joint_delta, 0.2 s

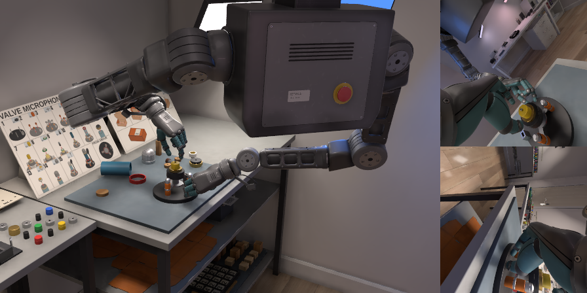R joints 17 17 -70 93 37 -24 -82, 357 168 37, 67 41 -62, -50 86 2, 5, tips 14 31 124, 16 60 125, 6 44 74, -10 40 66. L joints 48 49 -64 90 107 -90 -117, 426 202 148, 3 -23 -97, 84 53 -10, 25, tips 15 -19 124, 15 -74 125, 6 -44 74, -10 -40 65. Torso joints 502. Base. Camera -975 498 738, 89 -28 -37, -29 -96 3

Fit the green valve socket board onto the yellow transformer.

R499498497485501498500499t507501500i501503501m500500499r500500500 L519440475451467551591499t500500500i500500500m499500500r500500500 B500500500
